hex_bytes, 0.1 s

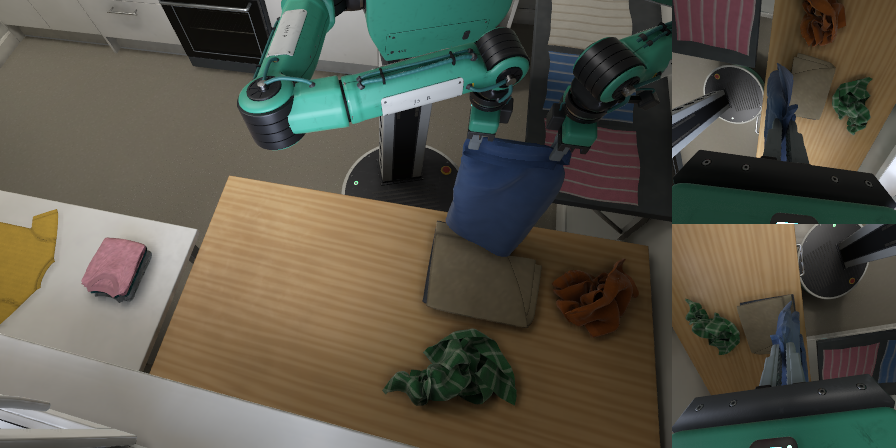R 211 724 522, 1 100 -1, 23 1 97, 7. L 360 722 484, 0 100 0, -24 0 -97, 7. Base. Camera 1984, -9 90 43, 100 9 0

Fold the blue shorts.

800800800800800800F4F800800800800800800F67800800800
